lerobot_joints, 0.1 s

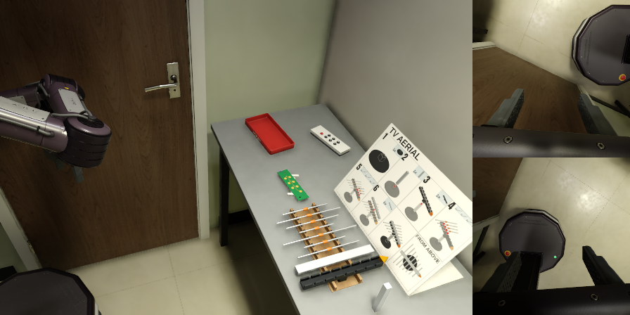R joints 58 40 -89 118 -84 -30 156, 311 -120 172, 0 0 -100, 17 -98 0, 82. L joints 6 -7 -21 87 -42 -96 -31, 420 10 117, 0 0 -100, -100 7 0, 72. Torso joints 909. Base. Camera 48 -1073 1025, 53 52 -67, 72 -69 3
{"right_j1.pos": 58.4, "right_j2.pos": 40.1, "right_j3.pos": -89.0, "right_j4.pos": 118.2, "right_j5.pos": -83.9, "right_j6.pos": -30.4, "right_j7.pos": 156.3, "right_grip.pos": 75, "left_j1.pos": 5.8, "left_j2.pos": -6.7, "left_j3.pos": -20.9, "left_j4.pos": 86.6, "left_j5.pos": -41.9, "left_j6.pos": -95.9, "left_j7.pos": -30.7, "left_grip.pos": 65, "t1.pos": 909.2, "forward.pos": 0.0, "left.pos": 0.0, "turn_left.pos": 0.0}

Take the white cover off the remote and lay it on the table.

{"right_j1.pos": 58.4, "right_j2.pos": 40.2, "right_j3.pos": -89.0, "right_j4.pos": 118.2, "right_j5.pos": -83.8, "right_j6.pos": -30.3, "right_j7.pos": 156.2, "right_grip.pos": 75, "left_j1.pos": 5.9, "left_j2.pos": -6.7, "left_j3.pos": -20.9, "left_j4.pos": 86.6, "left_j5.pos": -41.9, "left_j6.pos": -96.0, "left_j7.pos": -30.7, "left_grip.pos": 65, "t1.pos": 909.2, "forward.pos": 20.7, "left.pos": -12.2, "turn_left.pos": -0.2}
